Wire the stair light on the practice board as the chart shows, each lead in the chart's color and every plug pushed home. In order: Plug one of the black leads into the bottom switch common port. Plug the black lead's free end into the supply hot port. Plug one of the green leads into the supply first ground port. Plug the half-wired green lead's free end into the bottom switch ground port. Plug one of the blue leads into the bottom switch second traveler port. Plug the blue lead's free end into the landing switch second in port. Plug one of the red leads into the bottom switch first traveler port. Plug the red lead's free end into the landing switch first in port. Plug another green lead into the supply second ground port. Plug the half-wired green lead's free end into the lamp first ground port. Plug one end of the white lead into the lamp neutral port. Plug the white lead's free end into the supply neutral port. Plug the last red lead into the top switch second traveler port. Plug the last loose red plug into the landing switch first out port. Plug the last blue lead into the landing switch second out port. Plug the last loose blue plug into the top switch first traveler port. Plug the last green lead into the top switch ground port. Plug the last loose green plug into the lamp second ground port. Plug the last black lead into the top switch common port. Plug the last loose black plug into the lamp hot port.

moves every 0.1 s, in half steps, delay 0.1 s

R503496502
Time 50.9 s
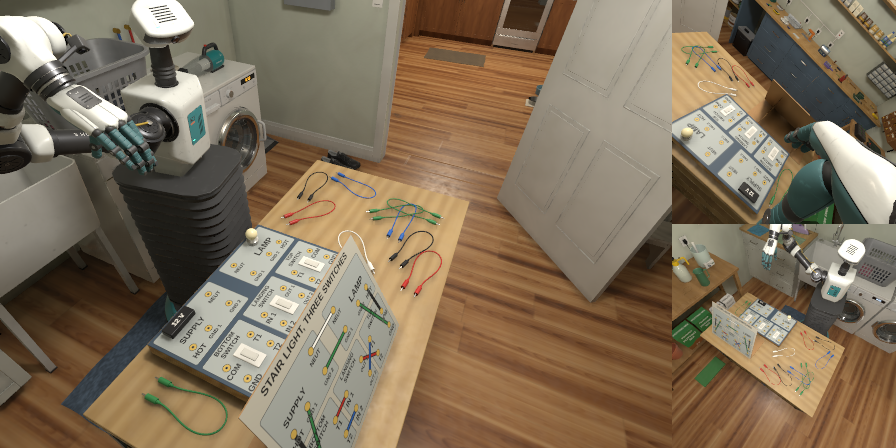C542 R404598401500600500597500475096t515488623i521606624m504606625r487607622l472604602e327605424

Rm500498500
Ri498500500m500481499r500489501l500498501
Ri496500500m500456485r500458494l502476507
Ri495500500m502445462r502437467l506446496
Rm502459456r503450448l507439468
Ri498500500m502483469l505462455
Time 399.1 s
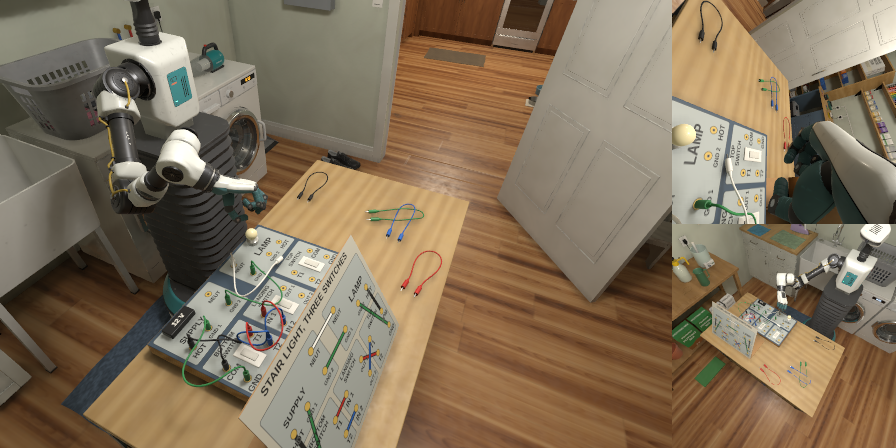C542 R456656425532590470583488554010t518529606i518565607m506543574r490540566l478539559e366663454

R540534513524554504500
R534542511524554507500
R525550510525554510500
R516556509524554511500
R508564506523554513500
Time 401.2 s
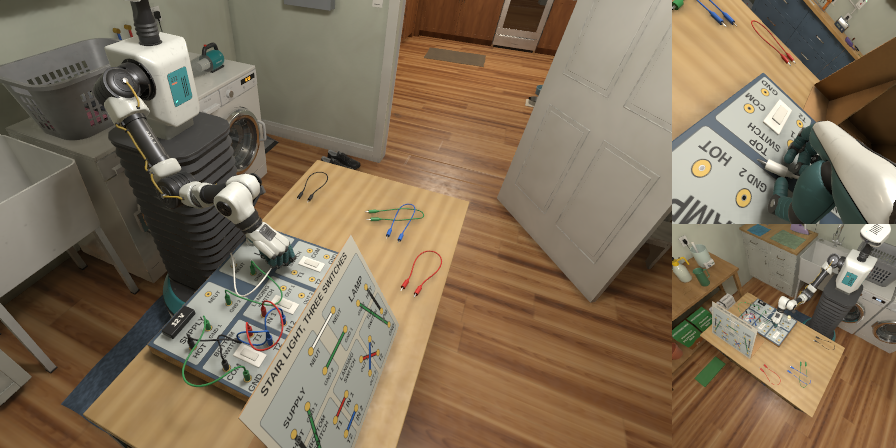C542 R466697423498600496593501464010t518529606i518565607m506543574r490540566l478539559e386675479

hold
hold
hold
Rt500505500i501495500
hold
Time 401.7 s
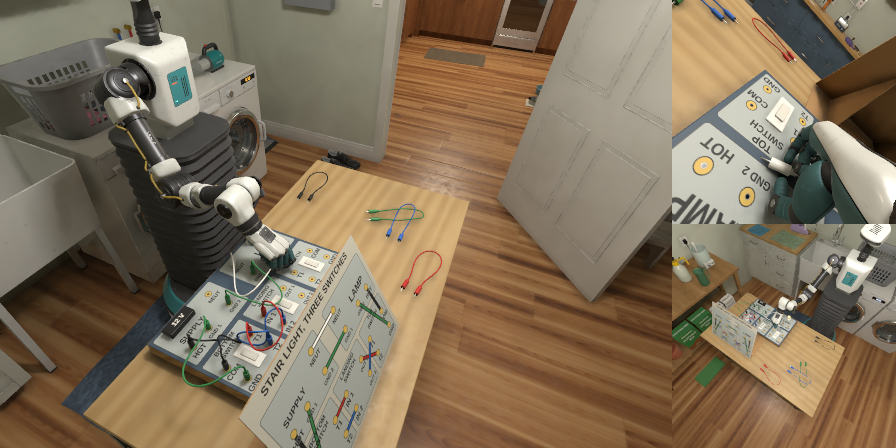C542 R466698423498600496593501464010t518529606i518565607m506543574r490540566l478539559e385676479

Ri500495500
Ri500495500
Rt500501500i500495500
Rt500500498i500497498
Rt501508495i502491494m500500498r500500498l501500498
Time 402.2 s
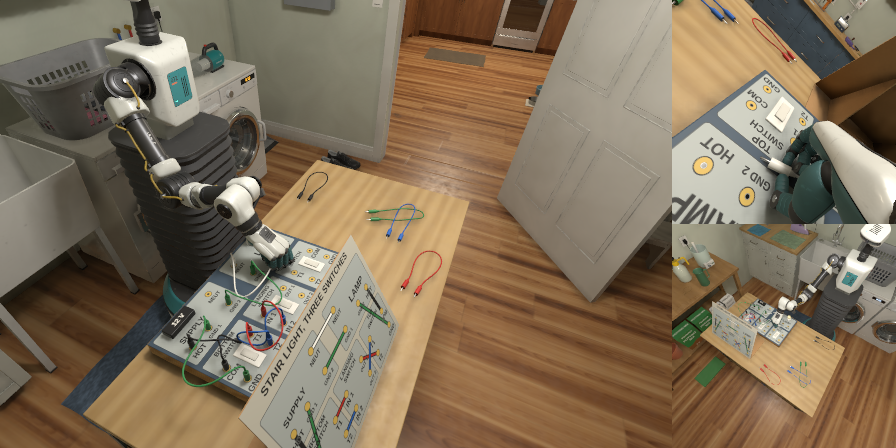C542 R466698423498600496593501464002t518534607i518559608m506543574r490540566l478539559e385676479

Rt502515491i503486490m501500497r500500497
Rt502518491i503483490m501500497l501500497
Rt502517491m500500497r500500497
Rm500500497r500500497l501500498
Rt503517491m500500497l500500498
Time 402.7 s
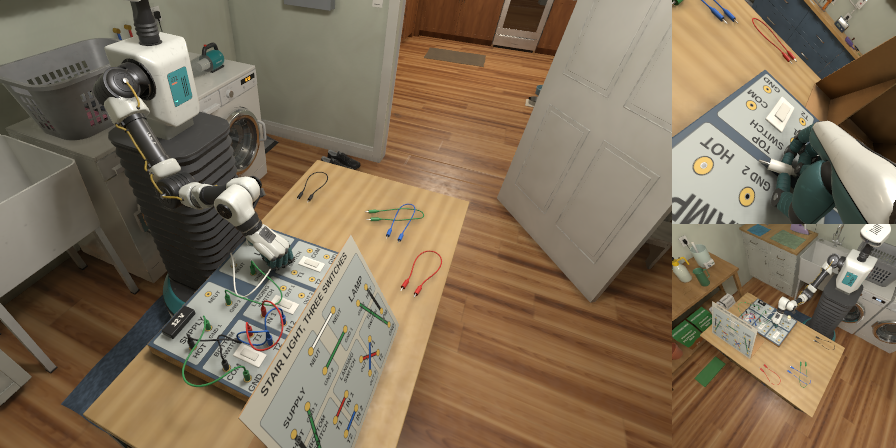C542 R466698423498600496593501464000t517536604i520556607m507543570r490540563l479539557e385676479

Ri503483489m500500497r500500497l500500498
hold
Ri503483490m500500497r500501497l500501498
Rt502513494i503486493m500500497l500501498
R501494503t501509496i502490495m500500497r499501497l500501498
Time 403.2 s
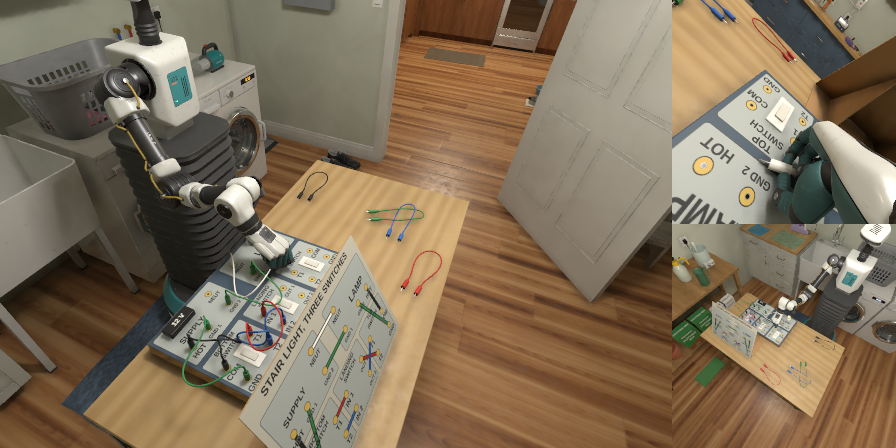C542 R466698423498600496593501464000t517536604i519557607m506543566r491540559l479540554e385676479

R501488503t501507498i502491496m500501498l500501498
R499478502t501508497r499501499
R498460503m500502499r500502499l500501499
R498440503
R501424503t502509496i501490494
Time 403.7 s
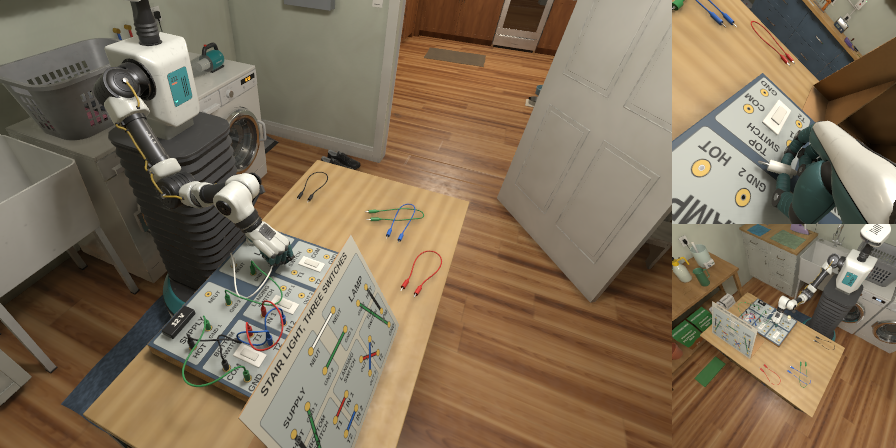C542 R466694423498600496593501464000t517535606i520557609m506544563r490542556l478541551e386675478

R500418500500498500500t502510496i501489494
R501416498499492497500i501489493
R502418494497482493500t502510495
R502422489492468490500t502511495i503488493
R498424482487458487500
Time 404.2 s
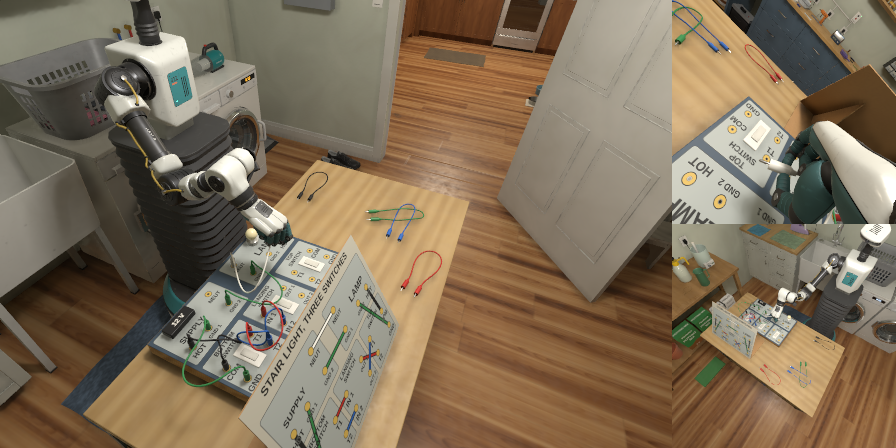C542 R467674422501600495596498470001t517535605i518557608m506545562r490543555l478542551e390667473

R493430476484452484500t501513494i503486492
R486430471482446483500t501515492i503485490
R474434470480444484500t502517491i504483489
R464438468474446485500t503518490i504482488
R454442468473448486500
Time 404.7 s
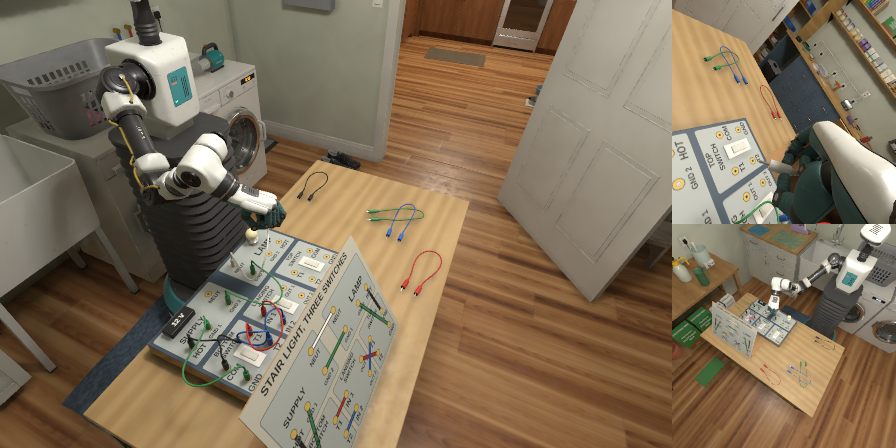C542 R465656415519597484597484517000t516536605i519557608m506545562r490543555l478542551e384657458

R445448467473448486500i504482487
R434458465470448487500
R427470465469448489500
R419482466468448490500
R419498469469448489500
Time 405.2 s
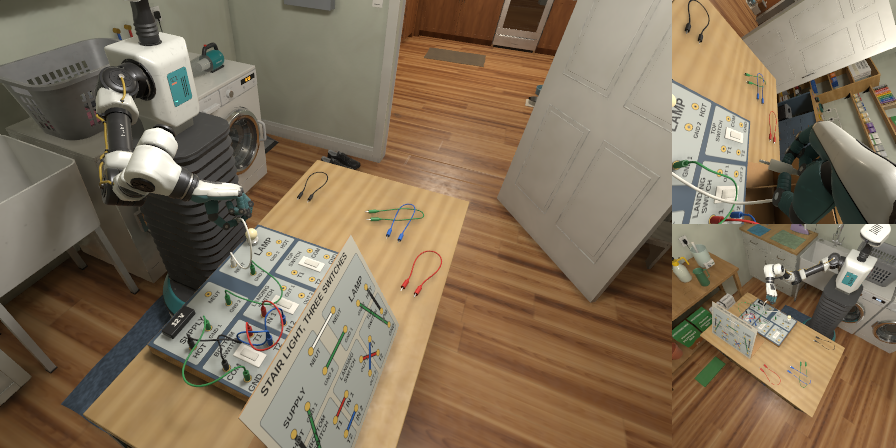C542 R451644404541587473575485565000t517537604i519557608m506545562r490543555l478542551e367647445

R422516473470448487500
R430538481472450484500
R441562487477452477500
R454584493482458470500
R467604499483466464500
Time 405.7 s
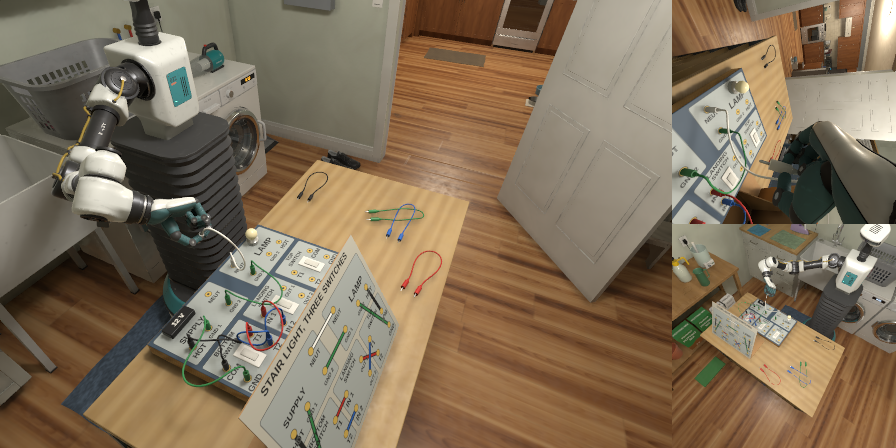C542 R432650397566571476536498593000t517537604i519557608m506545562r490543555l478542551e344641439

R479612503489476463500
R489608505494486469500
R497590508495494479500
R500562507
R499534504
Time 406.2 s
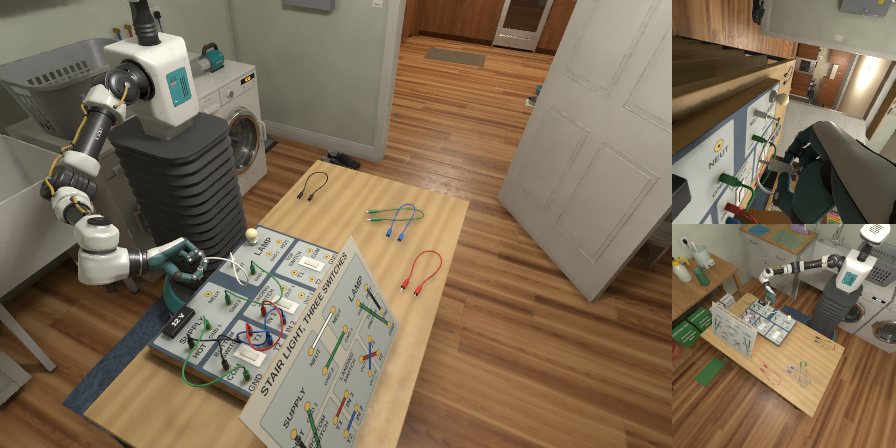C542 R428678397587548485517499599000t517537604i519557608m506545562r490543555l478542551e336648442

R498512503t503516492i504482488
Rt502511495i503486491
Rt501507498i502490494m500500499
hold
R502502501506500499500m500499500
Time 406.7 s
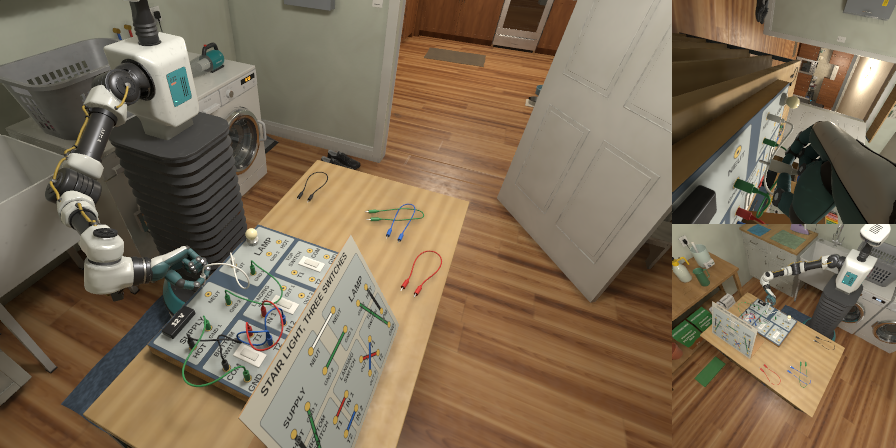C542 R428683397587547485517500599000t516536605i518557608m506545562r490543555l478542551e337650443

R506520499517500497500m500500501
R510532500519502496500
R509530504514502497500
R503518507t502510496
R499506504t502510495
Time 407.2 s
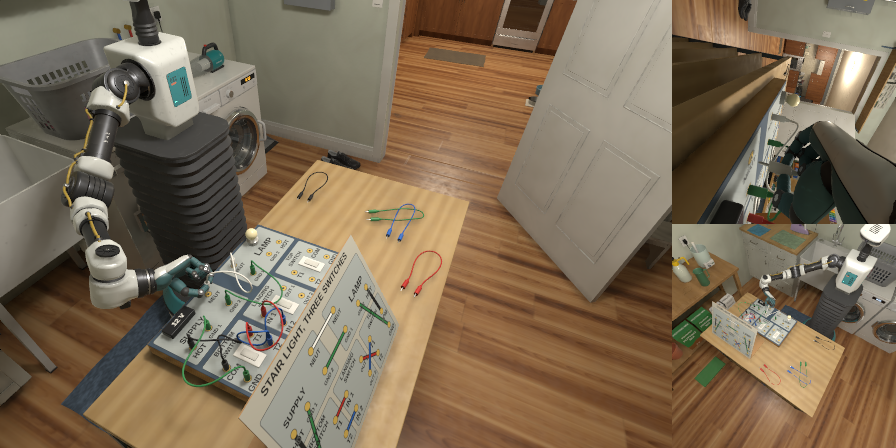C542 R430689397588547490518488598001t516535606i519557608m506545562r490543555l478542551e345653444

Rt502511495i502489493
hold
hold
Rt502511495
Ri500488493
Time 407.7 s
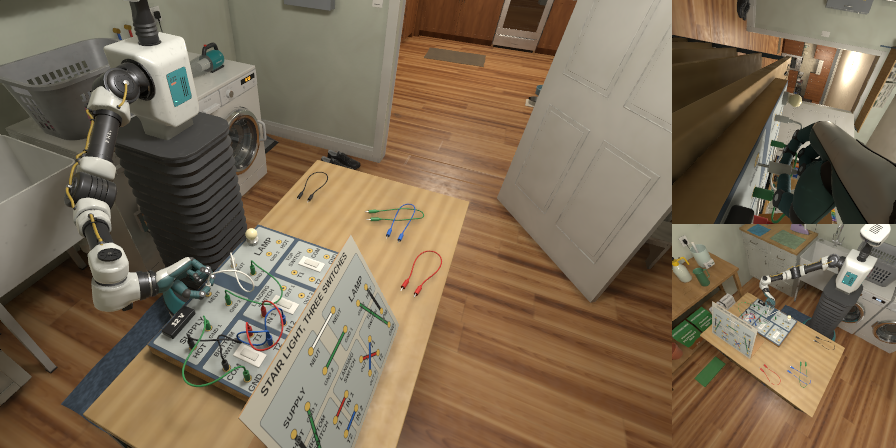C542 R430690397588547490518488598000t516536605i521556608m506545563r490543555l478542551e346653444

hold
Rt503512494
Ri498488492
Rt504512494
Ri499487491
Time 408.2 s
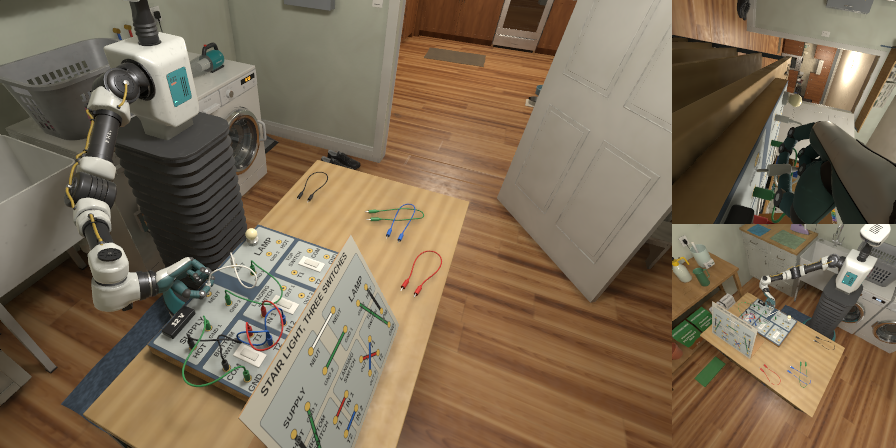C542 R430690397588547490518488598000t515536605i522556608m506545563r490543555l478542551e346653444

Ri503487492
Rt503513494
hold
hold
R497494505506500499500
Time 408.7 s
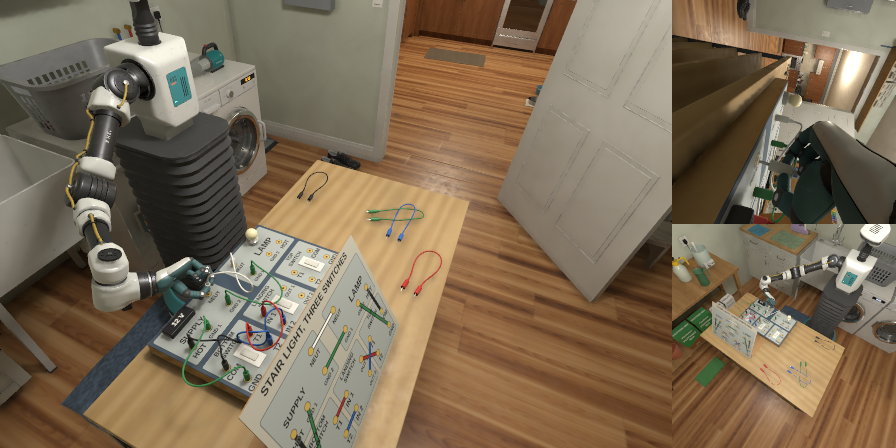C542 R430690397588547490518488598000t517536605i519556608m506545562r490543555l478542551e346653444

R497494505511500498500
R498494506508500498500
R499494504
hold
hold
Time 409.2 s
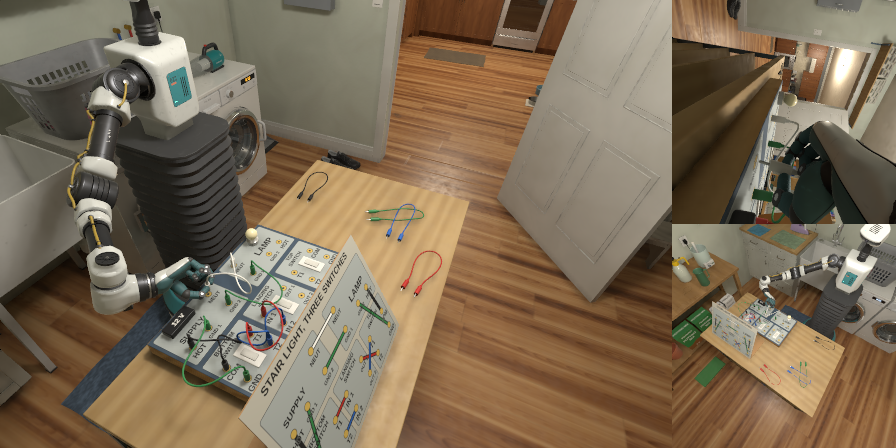C542 R430690397588547492518483597000t517536605i519556608m506545562r490543555l478542551e348653444

hold
hold
hold
R497496505
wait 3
R502496504497500501500
R505498503494500501500
